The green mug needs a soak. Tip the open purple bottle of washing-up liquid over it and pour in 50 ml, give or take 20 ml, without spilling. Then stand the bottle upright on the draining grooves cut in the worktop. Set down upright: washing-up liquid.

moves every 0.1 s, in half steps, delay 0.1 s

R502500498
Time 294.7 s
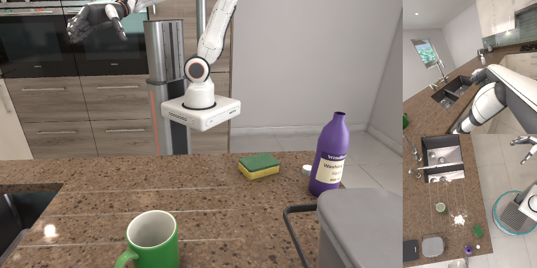C526 R412514481516559421407483468136t521485675i530648677m506649678r482650673l460647646e532475534

R508506489501498496500t500506501i500494501m500494500r500494500l500496502
R519514475504494487500t500511501i500489501m500488500r500488500l500492504
R529524462507490481500t500511501i500488501m500488500r500488500
R538532452510488474500t500512500i500489500m500488500r500488500
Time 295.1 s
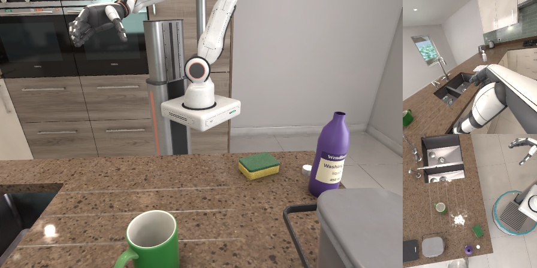C526 R415516478522560423407490465126t521493677i530639678m506641678r482641673l460641649e532475535

R545538447514486472500m500495500r500494500l501497502
R549538449516488471500t500508501i500497500r500495500l501493503
R555542448520488471500t500502500i500499500m500498500l500496502
R555542450522488473500t500503500i500496500m500495500r500495500l500495502
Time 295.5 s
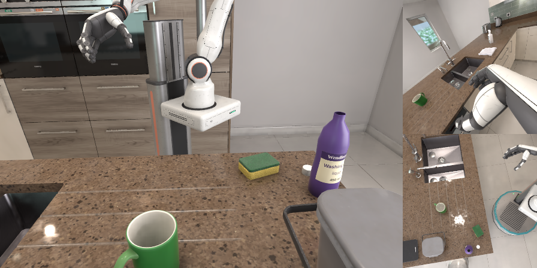C526 R426525467543561433411514456108t521503677i530631678m506633678r482632673l461635652e529474542

R556542452523490475500l500496502
R560544453527492476500t500502500i500499500m500499500
R561544457529494480500t500513500i500494500m500497500
R563544459532494483500t499500500i500501500m500499500
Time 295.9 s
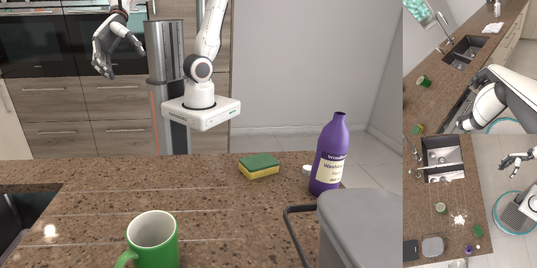C526 R440535458559562449420540456102t522506677i530628678m506629678r482628673l461631654e523472548

R563544461533496487500t500506500i500496500m500497500
R565546458535496491500t500493500i500502500m500499500
R565542458534498497500
R567542458535500503500
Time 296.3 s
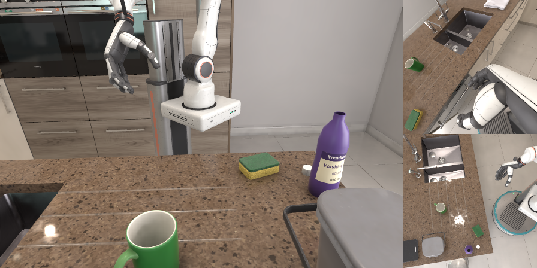C526 R454545450566568467425557466096t521509677i530626678m506627678r482628673l461630654e515471553

R566538456534502511500
R564534452529504518500
R565526446521504521500
R568520442514504524500
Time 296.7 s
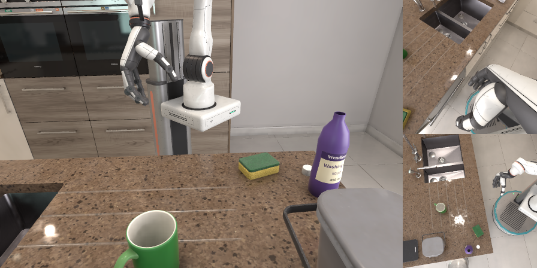C526 R467554441558580484418555482100t521506677i530627678m506627678r482628673l461630654e505469553

R570514437506502529500
R577510432498502531500
R582506426492500527500
R585506427487500522500
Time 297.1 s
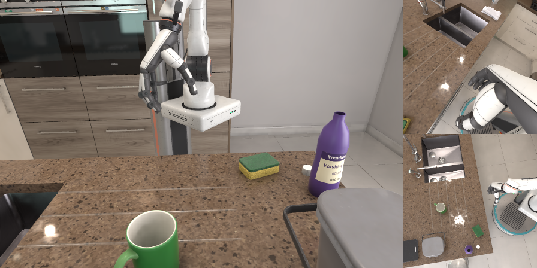C526 R482557427538592486408536486100t521506677i530627678m506627678r482628673l461630654e498468548

R587504429481498521500
R589504433478498517500
R588500437477496511500
R589500443477494509500
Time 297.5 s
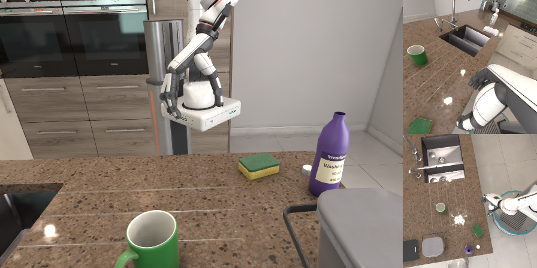C526 R500558411522594474403518481100t521506677i530627678m506627678r482628673l461630654e496467538

R591500447475494508500
R592502451474494504500
R594502454476492501500
R595500460476492499500
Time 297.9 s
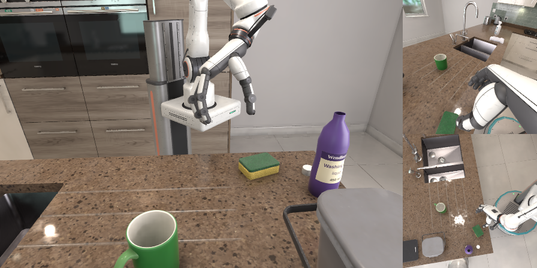C526 R520558399518589459404507474100t521506677i530627678m506627678r482628673l461630654e500468529

R598500464476492499500
R596500468477490497500
R599500470477490495500
R592500477479490495500
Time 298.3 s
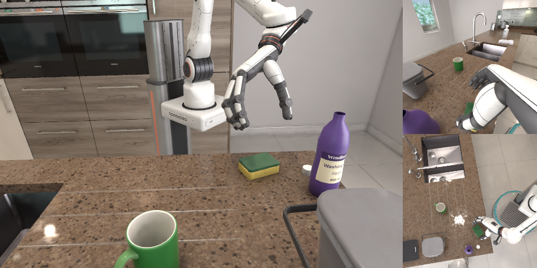C526 R542558390521581445406502467100t521506677i530627678m506627678r482628673l461630654e506470521

R585502484481490495500
R575500487483492494500
R557500492487494496500
R532498495492496497500
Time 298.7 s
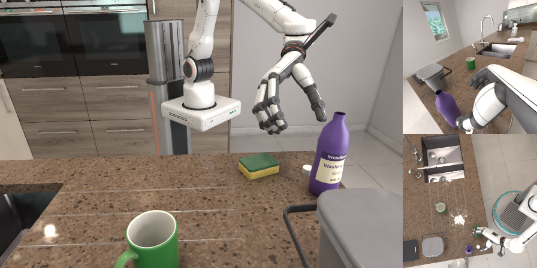C526 R561558386526573437408500461100t521506677i530627678m506627678r482628673l461630654e513472516

R506498499
R494498501500498498500
hold
hold
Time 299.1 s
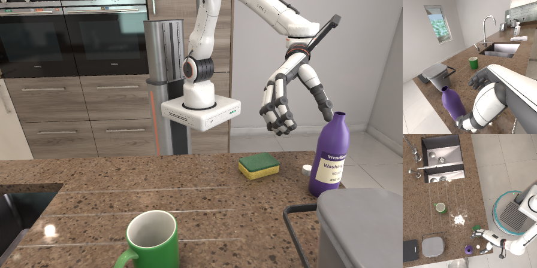C526 R564558385528571435409500459100t521506677i530627678m506627678r482628673l461630654e515472515

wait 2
R496498503
hold
R496496503
hold
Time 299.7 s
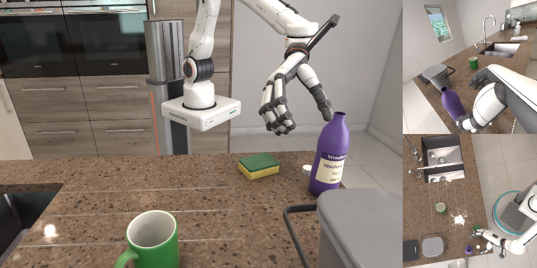C526 R563558385529571436409500459100t521506677i530627678m506627678r482628673l461630654e514472515

R498498500
Rl500497501
R503510492t500504500i500496500m500495500r500495500l500493501
R509528479l500493501
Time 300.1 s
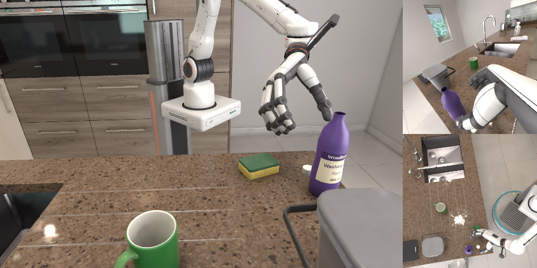C526 R563558385529571436409500459100t521506677i530627678m506627678r482628673l461628654e514472515

R517546463i500496500m500495500r500495500l500494500
R522558454t500503500i500496500m500495500r500495500l500495500
R523558452t500503500i500496500m500495500r500495500l500495500
R520552455t500503500i500496500m500495500r500495500l500495500
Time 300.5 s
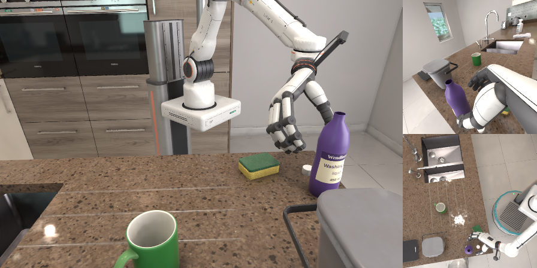C526 R567568376528571436409500459089t522510677i530621678m506620678r482621673l461619655e520477507

R517542461t500504500i500496500m500495500r500495500l500496500
R510530472t500504500i500496500m500495500r500495500l500495500
R504514485t500504500i500495500m500495500r500495500l500495500
R501504496t500504500i500495500m500495500r500495500l500495500
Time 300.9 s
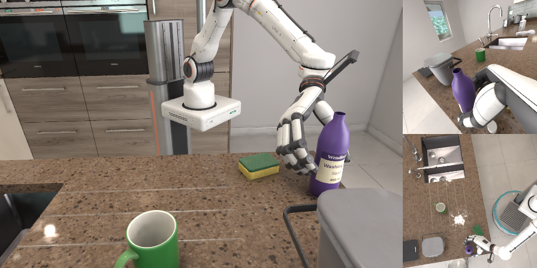C526 R571577369528571436409500459079t522514677i530616678m506614678r482615673l461613655e527483498

Rt500504500i500495500m500495500r500495500l500495500
Rt500504500i500495500m500495500r500495500l500495500
R498498502t500505500i500495500m500495500r500495500l500495500
Rt500505500i500494500m500495500r500495500l500495500
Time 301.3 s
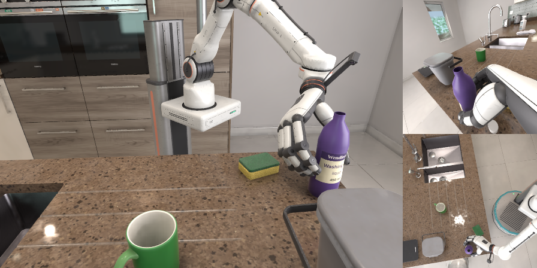C526 R571577368528571436409500459069t522519677i530610678m506607678r482609673l461607655e527484497

Rt500505500i500494500m500495500r500495500l500495500
Rt500505500i500494500m500495500r500495500l500495500
Rt500501500i500494500m500499500r500495500l500495500
Ri500494500r500495500l500495500
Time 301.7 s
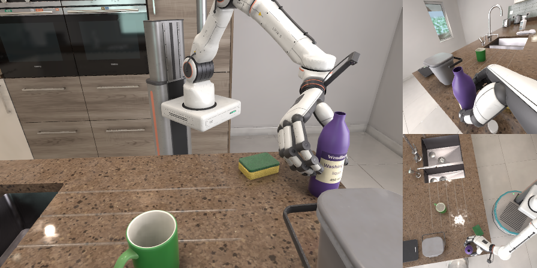C526 R571577368529571436409500459058t522523677i529603678m506603678r483602673l461601655e527484497

Ri500494500r500495500l500495500
Rt500503500i500499500m500499500r500496500l501500500
Rt500510499i500497499m500497499l500502500
Rt501517498i500494498m500496499
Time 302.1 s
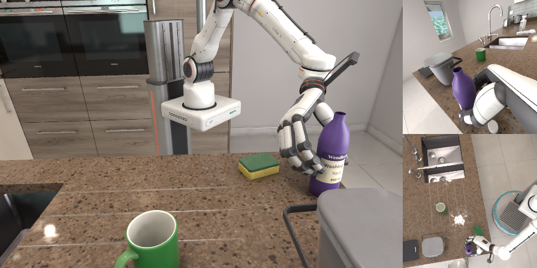C526 R571577368528571436409500459057t522523677i530600679m506603678r483597673l461597655e527484497

Rt501521497i500490498m500495499
Rt501519497
Rt501520497i500489498m500493499r500498500l500498500
R498494502m500492498
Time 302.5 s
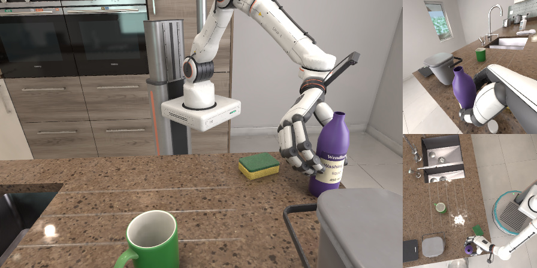C526 R571577368529571436409500459054t522526677i530600678m506603678r483596673l461599655e527484497

R498478502t500519497
R498458500
R498444500
R498444502r500498499
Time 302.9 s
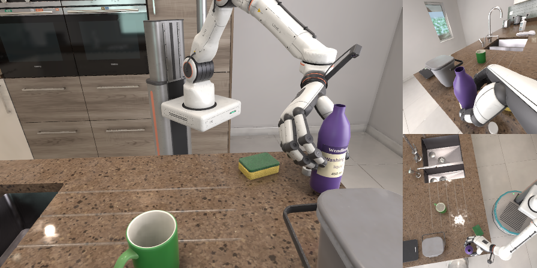C526 R571572368528571435409500459054t521526677i530599678m506602678r482595673l461597655e526482499

R500464502
R500486502
hold
hold
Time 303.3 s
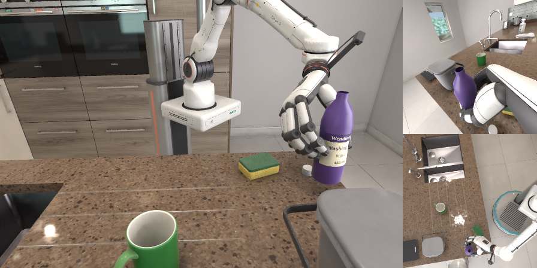C526 R571566368528571436409500459054t521526677i530599678m506602678r482594672l461597655e525481501

R485480494501500494500
R469462484505502489500
R456446476508502485500
R447442471511502480500
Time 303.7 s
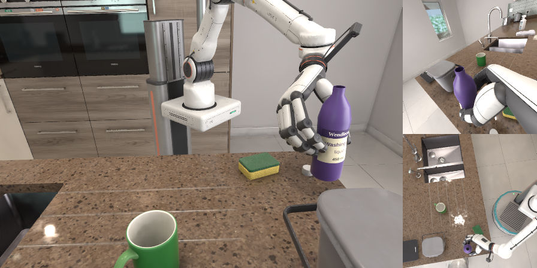C526 R567561366532571437408506460054t521526677i530599678m506602678r482594672l461597655e522480501

R438440464513504476500
R429442458514504472500
R423452454514502470500
R421466455514502470500t502520497i499489498
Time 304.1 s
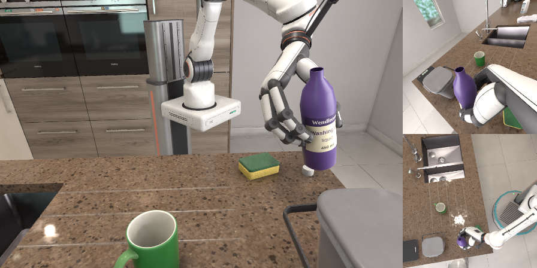C526 R555550357544570443411527464054t521526677i530599678m506602678r482594672l461597655e514477501

R421482455514504470500
R421496455514504468500
R421512457512504468500
R419520455512504468500
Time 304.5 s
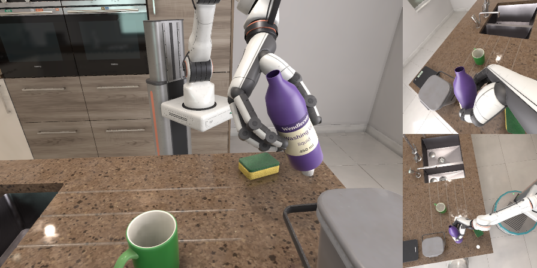C526 R539547347558564449419551471054t522526677i530599678m506602678r482594672l461597655e507479495

R419526455512506468500
R423526456509506466500
R426528460509506466500
R430526462509504466500
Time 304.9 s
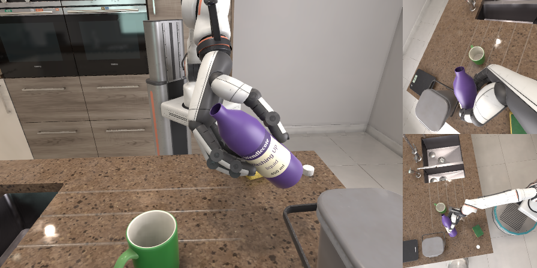C526 R523552337571552452433572479054t522526677i530599678m506602678r482594672l461597655e499486483

R439522466507504467500
R448520473507504467500i499488497r500500501
R461514479509504466500
R472510486510502468500
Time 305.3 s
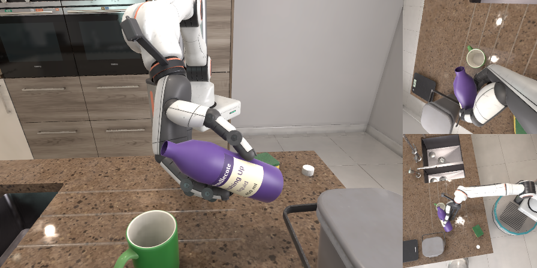C526 R511557329580536453453587486054t522526677i530599678m506602678r482594673l461597655e489497472

R485504494508502471500
R496498501507500475500
R503494504505500479500
R503496504504500483500
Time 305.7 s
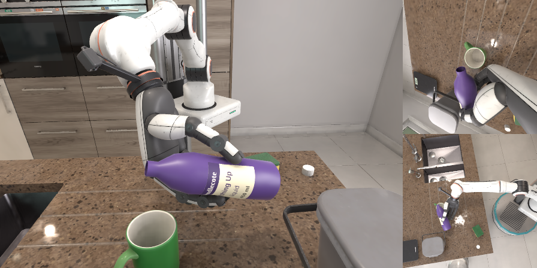C526 R508557327586522454471596492054t522526677i530599678m506602678r482594673l461597655e483506466

R503498504501500490500
R501498504499500496500
R501496504
hold
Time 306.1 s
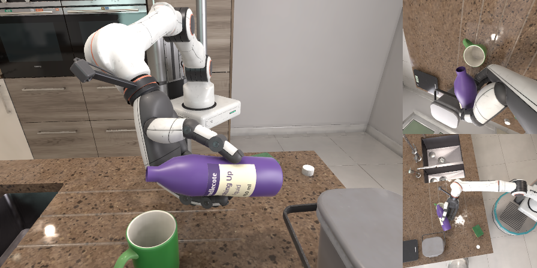C526 R509557328587517454477597494054t522526677i530599678m506602678r482594673l461597655e482507465

hold
R501506504501500494500
R501516506505498489500
R501522508506496485500
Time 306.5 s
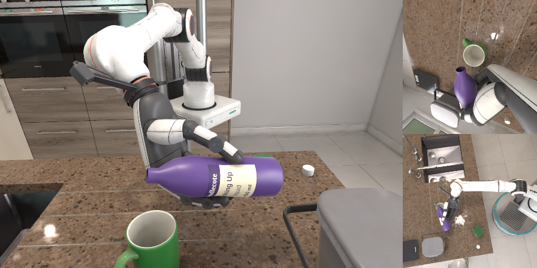C526 R509558328588515455480598494054t522526677i530599678m506602678r482594673l461597655e481508465

R501520508505496481500
R501514508505498479500
R499508508503498481500t501521496m500492498r500497499
R499498506504500485500l500499500
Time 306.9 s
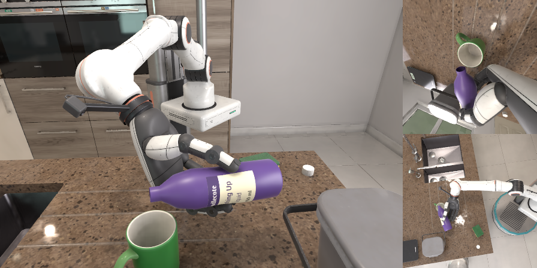C526 R510562329590505457493600499054t522526677i530599678m505602678r482594673l461597655e479513462

R499492504504500487500
R501486504502500488500
R500488502502500488500
hold
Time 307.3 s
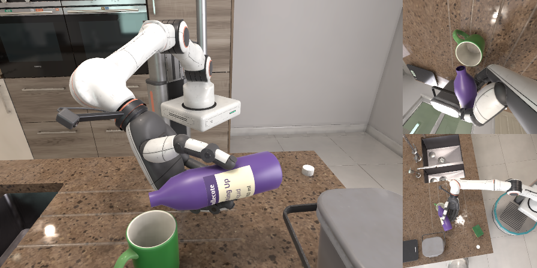C526 R509560329590498457503600501053t523526677i529600678m505602678r482593672l460596655e477516461

R498496502
hold
hold
R501496504
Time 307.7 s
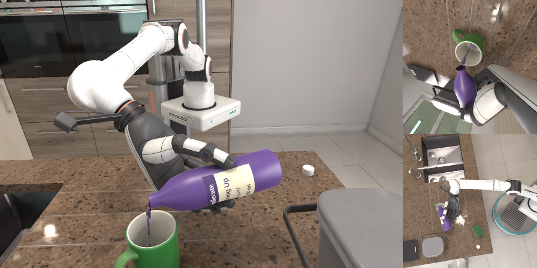C526 R509560329590496457505600502053t523526677i529600678m505602678r482593672l460596655e476517461

hold
hold
hold
hold
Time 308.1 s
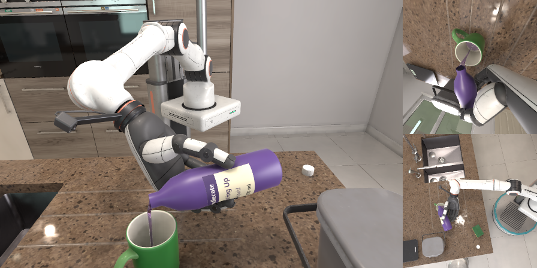C526 R509560329590496457505600502053t523526677i529600678m505602678r482593672l460596655e476517461

hold
hold
hold
hold
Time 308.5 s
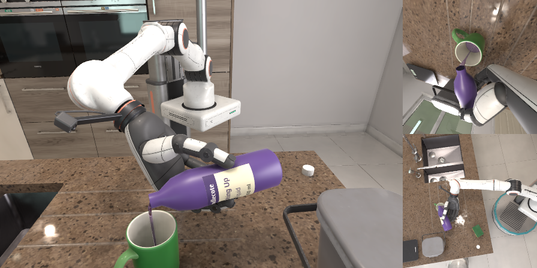C526 R509560329590496457505600502053t523526677i529600678m505602678r482593672l460596655e476517461

hold
hold
hold
hold
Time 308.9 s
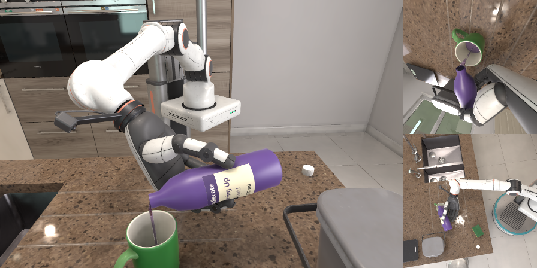C526 R509560329590496457505600502053t523526677i529600678m505602678r482593672l460596655e476517461

hold
hold
hold
hold
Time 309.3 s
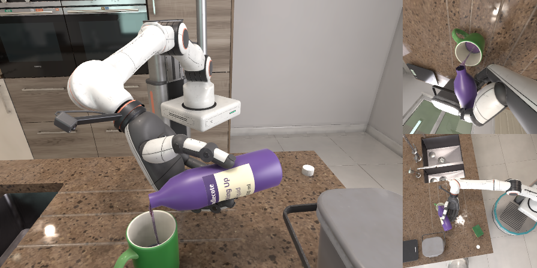C526 R509560329590496457505600502053t523526677i529600678m505602678r482593672l460596655e476517461

R501504504496500513500
R501512504493500523500
R503510504493500525500
R502506502495500523500
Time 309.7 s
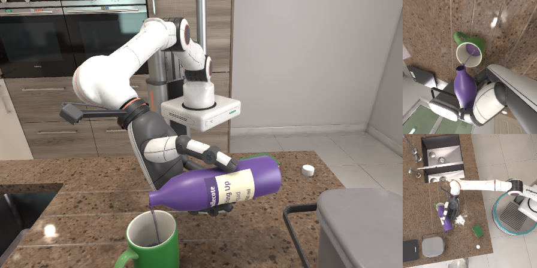C526 R509562329590504457495600498053t523526677i529600678m505602678r482593672l460596655e478514462

R500500502496500515500
hold
hold
hold
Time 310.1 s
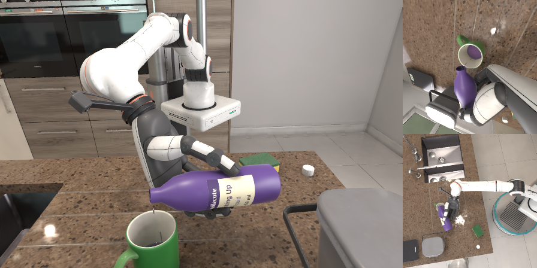C526 R509564329590511457486599496053t523526677i529600678m505602678r482593672l460596655e480511463

hold
R501496504
R503496506
R505496505
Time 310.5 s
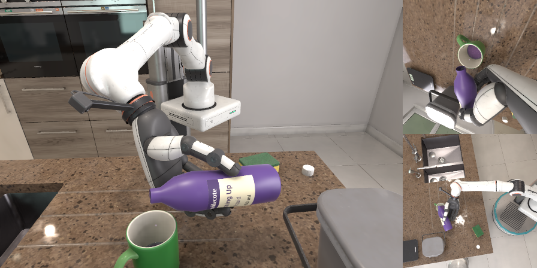C526 R509564329590511457486599496053t523526677i529600678m505602678r482593672l460596655e480511463

hold
hold
hold
hold
